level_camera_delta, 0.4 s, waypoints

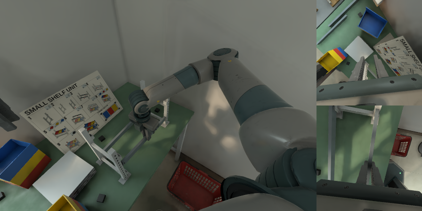R -55 595 374, 4 100 7, 84 0 -54, 12. L -479 351 274, 0 100 0, -44 0 90, 32. Base. Head -26 45. Camera 700, 0 71 71, 100 0 0

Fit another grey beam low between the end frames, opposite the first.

R500528499515500490488 L500500500 B500500500
